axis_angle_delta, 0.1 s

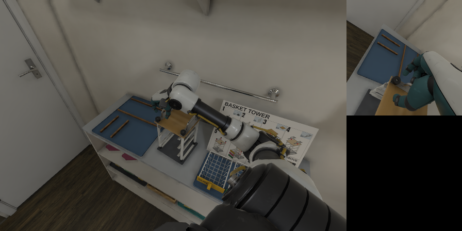R 470 -379 313, 6 -2 -100, 98 18 6, 28, tips 15 17 124, 15 77 125, 6 43 74, -10 40 66, -21 39 60. Base. Head -43 43. Camera 60 -68 786, 53 -49 -69, -68 -73 0

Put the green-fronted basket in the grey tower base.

position: -0.4 0.2 0.2; rotation: -0.50 -0.84 0.21 0.2; gripper: 2.8; thumb: 0.0 -0.1 0.0; index: 0.0 0.0 0.0; middle: 0.0 0.0 0.0; ring: 0.0 0.0 0.0; little: -0.1 0.0 0.0
base: -3.8 2.8 -2.8
head: 0.1 -0.1
